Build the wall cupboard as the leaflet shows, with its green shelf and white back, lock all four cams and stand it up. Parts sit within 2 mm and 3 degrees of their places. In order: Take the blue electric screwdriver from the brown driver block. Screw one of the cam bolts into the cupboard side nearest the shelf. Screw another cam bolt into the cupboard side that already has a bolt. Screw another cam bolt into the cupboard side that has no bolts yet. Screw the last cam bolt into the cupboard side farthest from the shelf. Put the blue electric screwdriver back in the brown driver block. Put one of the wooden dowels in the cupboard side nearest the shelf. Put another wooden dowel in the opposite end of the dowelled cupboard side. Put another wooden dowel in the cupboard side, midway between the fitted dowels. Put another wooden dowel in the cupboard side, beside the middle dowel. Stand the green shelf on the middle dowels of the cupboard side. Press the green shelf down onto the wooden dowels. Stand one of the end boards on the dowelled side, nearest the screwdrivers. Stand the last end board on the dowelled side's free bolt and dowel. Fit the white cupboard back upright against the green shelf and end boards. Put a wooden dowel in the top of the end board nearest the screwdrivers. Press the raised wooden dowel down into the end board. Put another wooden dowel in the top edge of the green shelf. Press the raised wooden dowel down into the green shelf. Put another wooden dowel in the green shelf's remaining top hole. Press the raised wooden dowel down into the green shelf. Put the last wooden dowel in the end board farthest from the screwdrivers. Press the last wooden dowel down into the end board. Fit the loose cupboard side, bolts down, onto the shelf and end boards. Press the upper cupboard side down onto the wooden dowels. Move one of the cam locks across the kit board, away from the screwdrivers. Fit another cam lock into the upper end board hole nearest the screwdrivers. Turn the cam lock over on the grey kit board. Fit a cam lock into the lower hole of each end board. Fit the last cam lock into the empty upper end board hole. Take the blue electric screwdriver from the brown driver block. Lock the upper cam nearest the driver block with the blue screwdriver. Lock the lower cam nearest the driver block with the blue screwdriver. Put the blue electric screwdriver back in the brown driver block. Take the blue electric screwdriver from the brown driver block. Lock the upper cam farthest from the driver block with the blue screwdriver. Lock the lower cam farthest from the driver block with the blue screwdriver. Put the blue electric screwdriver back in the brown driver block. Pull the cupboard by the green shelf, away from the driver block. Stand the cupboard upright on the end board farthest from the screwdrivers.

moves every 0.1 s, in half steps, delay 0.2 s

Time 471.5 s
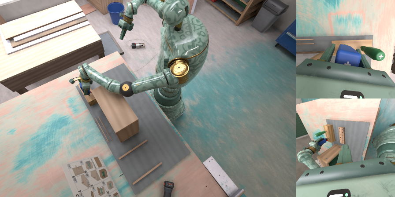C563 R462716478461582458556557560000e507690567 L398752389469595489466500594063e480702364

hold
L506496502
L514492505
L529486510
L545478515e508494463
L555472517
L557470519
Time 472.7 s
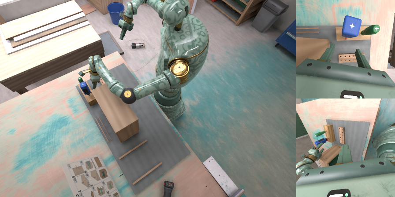C563 R462716478462582458556557560000e508690567 L416738396468594489466500594063e484698351

L515394511
L513406509
L510430505
L506460504
L502482502
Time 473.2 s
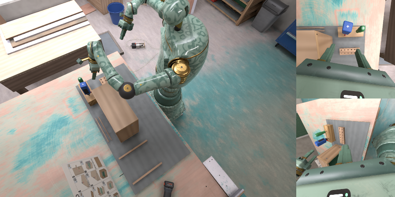C563 R462716478461582458556557560000e507689567 L421714398469594489466500594063e482682350

hold
hold
B500500501
B499499507
B496498520
B492496535
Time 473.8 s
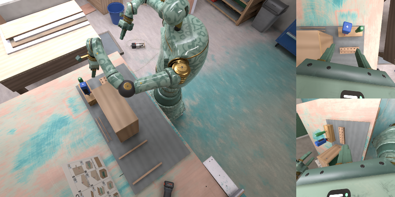C563 R462716478461582458556557560000e507689567 L421710399469595489466500594063e482679351

B489495548
B486493559
B485492568
B484492574
B483492576
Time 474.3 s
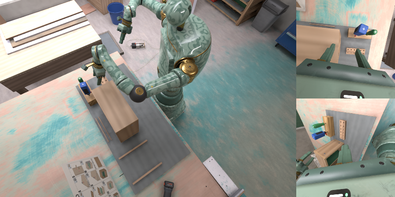C563 R463716466468582453547557567000e495689560 L433710382471595485454500589063e500679343

B483492575
B484492572
B486493564
B487494555
B490495543
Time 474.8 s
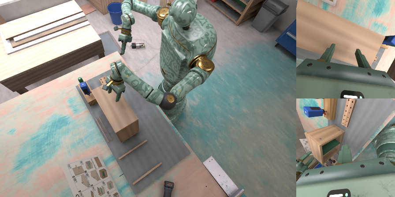C563 R468716442481582446527557578000e474689542 L462710353476595478432500573063e536679334

B493497530
B497499514
hold
hold
hold
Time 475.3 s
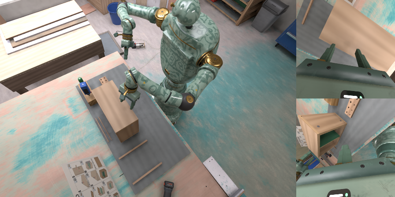C563 R473716431489582444517557581000e466689531 L479710342479595475422500563063e556679333

hold
hold
hold
R493504516 L521504521494506508500
R484508539 L541514542487512519500
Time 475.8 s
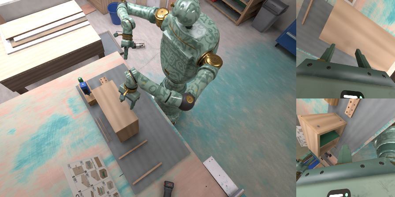C563 R473716431489582444517557580000e466689531 L479710342479595475422500563063e556679333

R472514568 L543540555476518532500
R461520591 L532570558467520542500
R454526599 L513594555461522546500
R454526597 L499606548459522549481
R465518576 L484614537459518547500
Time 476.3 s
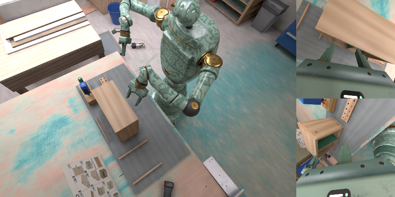C563 R468719444489582444517557580000e475688546 L486718352457583464430495572063e565687327

R477510549 L476614528461514542500
R487506525 L467602514468512534500
L466576504477508523500e491540525
L478544497487504513500
hold
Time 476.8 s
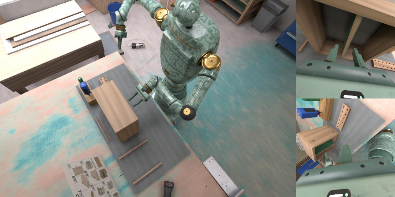C563 R459724461489582444516557580000e490681560 L482746360426545450443498582044e568714332

hold
hold
R500500500
hold
hold
hold
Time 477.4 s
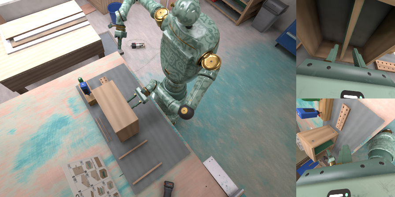C563 R459724461489582444517557581000e490681560 L479752360423537449445500583044e567716334

hold
hold
L500500498
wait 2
L500500500
hold
L500500500
L494502496
L483506491
L471512482500498500500
